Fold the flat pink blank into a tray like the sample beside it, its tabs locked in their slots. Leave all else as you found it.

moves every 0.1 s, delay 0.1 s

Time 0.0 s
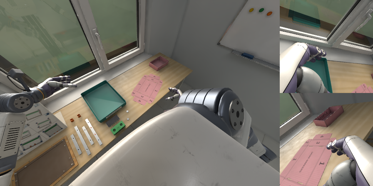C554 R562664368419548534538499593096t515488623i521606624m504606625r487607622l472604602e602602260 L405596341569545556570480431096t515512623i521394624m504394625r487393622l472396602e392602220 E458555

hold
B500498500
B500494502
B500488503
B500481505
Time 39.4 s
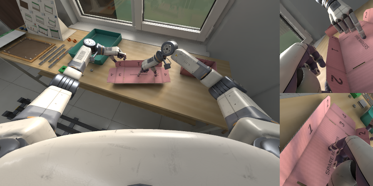C560 R513624361500600501400500500072t515487622i515605624m506544574r490540566l479539560e594587307 L469619388553585503415553497017t517476607i517431608m506457575r490460566l478461559e415588311 E500560

L524491482
L529495491
L532501501
L532507509
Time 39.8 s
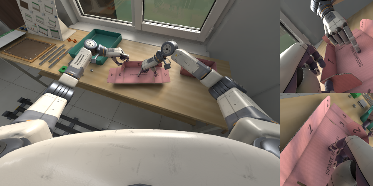C560 R513625361500600501400500500072t515487622i515605624m506544574r490540566l479539560e594587307 L477615380553585503415553497017t517476607i517431608m506457575r490460566l478461559e410593305 E500560

L527511516t500500499
L517512519
L500501509
L484487496t499500500
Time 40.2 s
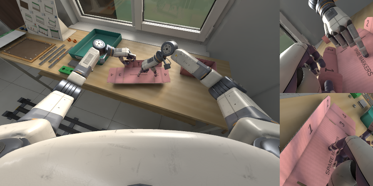C560 R513625361500600501400500500072t515487622i515605624m506544574r490540566l479539560e594587307 L487617383553585502415553497017t517476606i517431608m506457575r490460566l478461559e418593309 E500560

L474479487500499500500
L472479484e466499484
L475486471e461503475
L478491456
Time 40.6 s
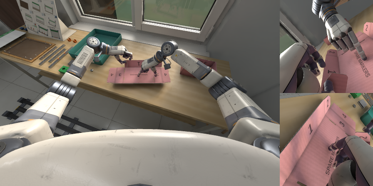C560 R513625361500600501400500500072t515487622i515605624m506544574r490540566l479539560e594587307 L480610380553585503415553497017t517476606i517431608m506457575r490460566l478461559e410593305 E500560

L481499444
L484502441
L488506441
L492509442e466503452
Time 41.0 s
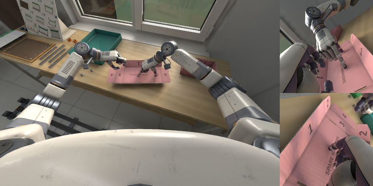C560 R513625361500600501400500500072t515487622i515605624m506544574r490540566l479539560e594587307 L472608360552585503415553497017t516476606i517431608m506457575r490460566l478461559e394596290 E500560

L495518446e471501454
L497526455
L499534476
L500534498
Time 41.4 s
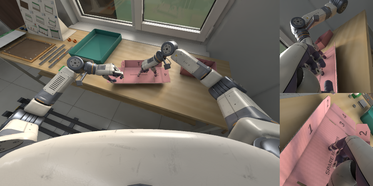C560 R513625361500600501400500500072t515487622i515605624m506544574r490540566l479539560e594587307 L470613339553585503415553497017t516476606i517431608m506457575r490460566l478461559e382597272 E500560

L501519519
L502500528
L507487531
L513488529
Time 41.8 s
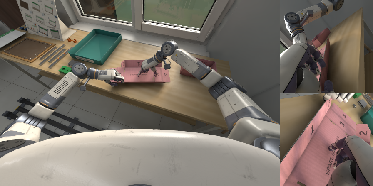C560 R513625361500600501400500500072t515487622i515605624m506544574r490540566l479539560e594587307 L470620341553585503415553497017t516476606i517431607m506457575r490460566l478461559e385600272 E500560

L523489523i499499501
L528493515
L532500505
L532506498t500499500i500500499
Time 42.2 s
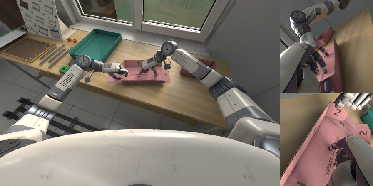C560 R513625361500600501400500500072t515487622i515605624m506544574r490540566l479539560e594587307 L477615348553585503415553497018t517476606i517430608m506457575r490460566l478461559e391601282 E500560

L526512490e506507499
L518513488e501505495
L503503497t501500501
L488490509
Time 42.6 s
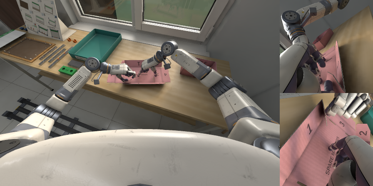C560 R513625361500600501400500500072t515487622i515605624m506544574r490540566l479539560e594587307 L487617345553585503415553497017t517475606i517431607m506457575r490460566l478461559e394603282 E500560

L477480512
L471479508500499501500
L470481517499498504500t500500499
L472484529499497507500
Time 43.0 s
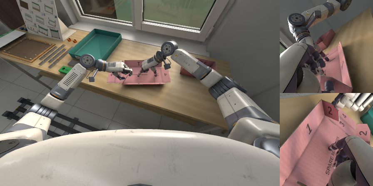C560 R513625361500600501400500500072t515487622i515605624m506544574r490540566l479539560e594587307 L481612347552585503415553497017t517476607i517431607m506457575r490460566l478461559e391600282 E500560

L482491528
Rt499505500
hold
Rt499505501
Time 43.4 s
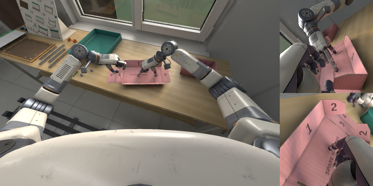C560 R513625361500600501400500500072t515487622i515605624m506544574r490540566l479539560e594587307 L473607354547588504412547494017t517476606i517431607m506457575r490460566l478461559e390595287 E500560

hold
hold
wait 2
L500501503
hold
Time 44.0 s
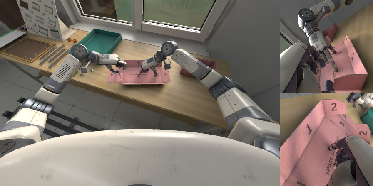C560 R513625361500600501400500500072t515487622i515605624m506544574r490540566l479539560e594587307 L473607354547588504412547494017t517476606i517431607m506457575r490460566l478461559e390595287 E500560

hold
hold
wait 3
R503512500t500517504i501481503 L506502506498495503500t498509502i498490502
R503502500t500520498i500482500 L511501509497490506500t498514510i498482515
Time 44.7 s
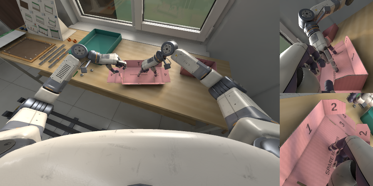C560 R513625361500600501400500500072t515487622i515605624m506544574r490540566l479539560e594587307 L473607354547588504412547494018t517476606i517430607m506457575r490460566l478461559e390595287 E500560

R503494500t500520495i500483498 L515499510496487508500t499520516i499471517
R503487500499500498500t500515491i500483493 L515498509496487508500t498528513i500477511
R502482500500500501500t501512486i501485484 L515497508497487508500t502523506
R501480500500501503500t502513489i501489486 L514498507497487507500t500513501i500494499
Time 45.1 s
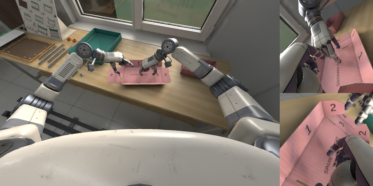C560 R513621359502600500400502500040t515509616i515585619m506544574r490540566l479539560e594585307 L478606357537593506410537477062t515504623i515398625m506457575r490460566l478461559e390592288 E500560

R503484502500501505500t502513493i502490492 L513499507497487507500t500504500
R505485504500501507500t500505499i500500501l500500499 L513499507496487507500
R508487507500500510500t500509497i501490497m500500497r500500497l500500498 L512499506496487508500
R509488508500500512500t500501499i500495499m501500500r500500499l501500500 L511500505496487508500
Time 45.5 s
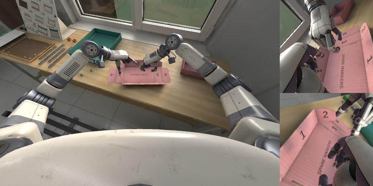C560 R514615360495600500400495501022t517522607i516575609m506544574r490540566l479539560e596584306 L483606360527596507412527461072t515512623i515394624m506457575r490460566l478461559e392590293 E500560

R511490510500501513500m500500501l500500501 L509499505497487508500
R513491512500501513500t501498501i500501501r500500501l500500501 L508500505496486508500
R515491515501501513500t500503499i501494498m500500499r500500499l500500499 L508500504496486508500
R515492516501500513500t500499500i500499500m500500499r500500501l501500500 L507500503496487508500
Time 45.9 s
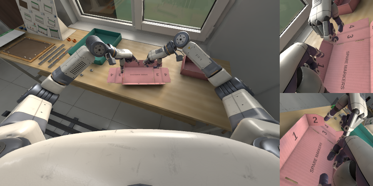C560 R518610364478598500402478502017t517524606i517569608m506544574r490540566l478539560e599585304 L486606361516599506418516445072t515512623i515394624m506457575r490460566l478461559e396588298 E500560

R515494517500501512500t500499500i500501500m500500501 L506500503497488508500
R515494519500501512500m500500501r500500501 L505500503497487507500
R515495521500501512500 L504503502497489506500
R514497521500500512500 L502506501497491505500
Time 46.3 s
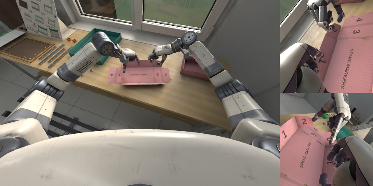C560 R523607371463593501407463503017t517524606i517569607m506543574r490540566l479539560e599587302 L487606362505600503428506431072t515512623i515394624m506457575r490460566l478461559e401586303 E500560

R512499522500500512500 L501511501498494504500
R511500523500500511500 L501517500499496503500e503502501
R508503526500501508500 L500524500499498502500
R505506530500501504500 L499530500
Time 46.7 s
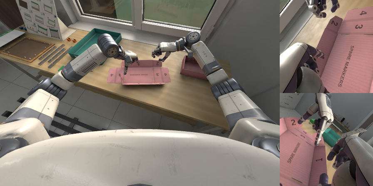C560 R527607380449586501414449503017t517524606i517569607m506543574r490540566l479539560e595588304 L488610362500600501433501426072t515512623i515394624m506457575r490460566l478461559e403586304 E500560

R501508533501500502500 L499533500
R499510533 L499533500
R499507521 L500528500
L500523500
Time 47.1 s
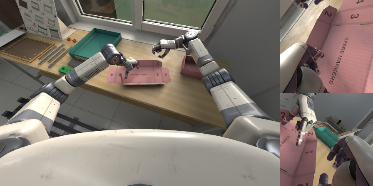C560 R528609391446584502416446502017t517524606i517569607m506543574r490540566l479539560e585582313 L488622362500600500433500426072t515512623i515394624m506457575r490460566l478461559e403590302 E500560

R501501501 L501517500
R501501500 L500517499
Li501500500
hold
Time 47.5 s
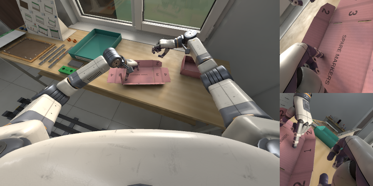C560 R528609393447584502416446502017t517524606i517569607m506544574r490540566l479539560e582580316 L488625364500600501433501426074t514515622i514395624m506457575r490460566l478461559e403592301 E500560

Lt502496501i502499500
Lt502495502
Li503499500
Lt503494502
Lt503494502
R500503504 Lt503493502i503499500
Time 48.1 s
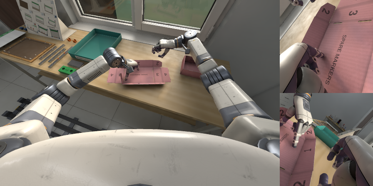C560 R528610393447585502415447502017t517524606i517569607m506543574r490540566l479539560e582580316 L488624364500600501433501426074t514515622i514395624m506457575r490460566l478461559e404592301 E500560

hold
Lt503492503
L499517499
R500502502 Lt503491503
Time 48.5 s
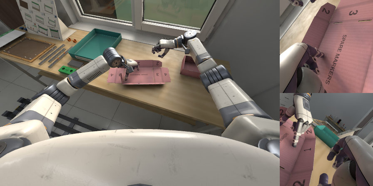C560 R528610393447585502415447502017t517524606i517569607m506544574r490540566l479539560e581580316 L488624364500600501433501426074t515515622i515395624m506457575r490460566l478461559e404592301 E500560

Lt503491503
R500506504 Lt503490503i503499500
R500519509
R499530509 Lt503490503
R499533501 L499517499499500500500t503490503
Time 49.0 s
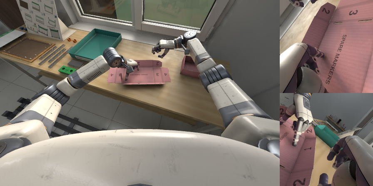C560 R528611394447585502415447502017t517524606i517569607m506544574r490540566l479539560e579579317 L488624364500600501433501426074t515514622i515394624m506457575r490460566l478461559e404592302 E500560

R499525489 Lt503489503
R501508480
R498493475
R492485475 Lt503488503
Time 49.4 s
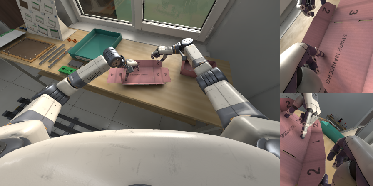C560 R528621392447585502415447502017t517524606i517569607m506544574r490540566l479539560e581584314 L488624364500600501433501425074t515514622i516394624m506457575r490460566l478461559e404592301 E500560

R484486477499500500500 Li502500500
R476489484t500501500 Li501501500
R470495492 L500517499
R467501502
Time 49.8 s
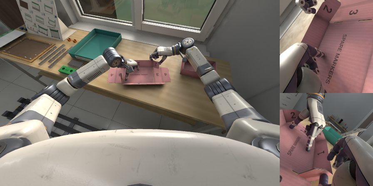C560 R524615383447585502415447502017t517524606i517569607m506544574r490540566l479539560e590590307 L488624364500600501433500425074t515514622i516394624m506457575r490460566l478461559e403592302 E500560

R468507509 Lt503489503
R475512516 Lt503489503
R485512515 Lt503491503
R502500505 Lt503492502
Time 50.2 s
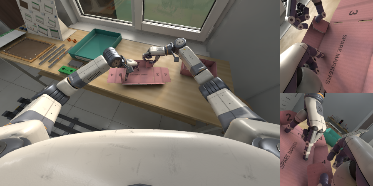C560 R512615383447585502415447502017t517524606i517569607m506544574r490540566l479539560e583590310 L488624364500600501433501425074t515514622i515395624m506457575r490460566l478461559e404592302 E500560

R517486495 Li502499500
R528479492 Lt502492502
R529479490e525500489
R524485475 Lt503493502i502499500
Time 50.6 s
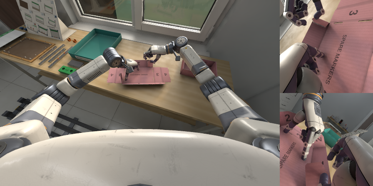C560 R515612383447585502415447503017t517525606i517569607m506544574r490540566l479539560e586589309 L488624364500600501433501425074t515514622i515394624m506457575r490460566l478461559e403592302 E500560

R519491457 Lt503494501
R516497445
R514500444 Lt502494501i501500500
R511504444 Lt503494501
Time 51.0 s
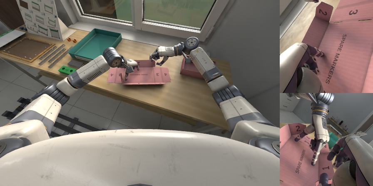C560 R523607369447585503415447503017t517525606i517569607m506544574r490540566l479539560e601593298 L488624364500600501433500425074t515514622i515393623m506457575r490460566l478461559e404592302 E500560

R510506445
R508508448 Li502502501
R506514453 Li501502501
R503525459e516506463 Lt502493502
